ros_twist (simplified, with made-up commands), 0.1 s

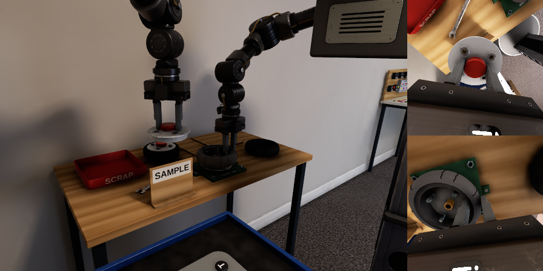R 447 -16 908, 0 -1 -100, -24 -97 1, 26. L 440 301 1065, 0 -1 -100, -90 -44 0, 44. Base. Camera -58 769 1255, 60 -74 -30, -78 -63 1

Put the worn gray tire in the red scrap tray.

right_twist: {linear: {x: 0.002, y: 0.003, z: 0.047}, angular: {x: 0.00, y: 0.00, z: 0.00}}
right_gripper: {position: 0.000}
left_twist: {linear: {x: 0.000, y: 0.000, z: 0.000}, angular: {x: 0.00, y: 0.00, z: 0.00}}
left_gripper: {position: 0.034}
cmd_vel: {linear: {x: 0.000, y: 0.000}, angular: {z: 0.00}}
